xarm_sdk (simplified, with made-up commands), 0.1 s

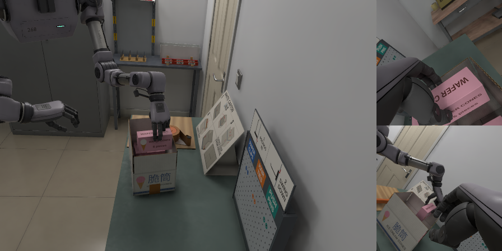R 561 -153 1231, 5 49 -87, 10 86 50, 22, tips 15 28 125, 22 65 125, 5 66 125, -12 66 122, -32 67 109. L 636 170 1103, 0 1 -100, -89 46 0, 43, tips 15 -17 125, 23 -74 125, 5 -74 125, -12 -42 58, -28 -39 52. Base. Camera 1431 -469 1803, -58 61 -53, 68 73 8
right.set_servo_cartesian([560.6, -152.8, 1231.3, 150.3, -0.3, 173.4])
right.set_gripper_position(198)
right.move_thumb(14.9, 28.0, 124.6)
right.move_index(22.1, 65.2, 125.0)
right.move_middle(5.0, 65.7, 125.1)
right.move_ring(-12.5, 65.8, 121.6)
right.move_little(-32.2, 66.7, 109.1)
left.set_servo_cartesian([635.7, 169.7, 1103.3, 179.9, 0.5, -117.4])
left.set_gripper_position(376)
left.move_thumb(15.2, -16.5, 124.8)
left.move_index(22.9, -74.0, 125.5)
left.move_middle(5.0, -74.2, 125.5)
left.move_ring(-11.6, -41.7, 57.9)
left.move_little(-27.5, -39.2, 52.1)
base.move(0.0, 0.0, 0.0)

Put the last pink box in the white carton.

right.set_servo_cartesian([561.0, -152.6, 1231.6, 150.3, -0.3, 173.4])
right.set_gripper_position(201)
right.move_thumb(14.8, 28.6, 124.7)
right.move_index(22.5, 65.3, 125.0)
right.move_middle(5.0, 65.8, 125.2)
right.move_ring(-12.4, 65.9, 121.5)
right.move_little(-32.0, 66.8, 109.1)
left.set_servo_cartesian([635.3, 168.4, 1052.9, 180.0, 0.6, -117.3])
left.set_gripper_position(248)
left.move_thumb(15.2, -23.5, 123.5)
left.move_index(23.0, -71.2, 124.8)
left.move_middle(5.0, -70.6, 124.9)
left.move_ring(-11.4, -40.9, 58.6)
left.move_little(-27.2, -38.9, 52.3)
base.move(0.0, -0.1, 0.0)
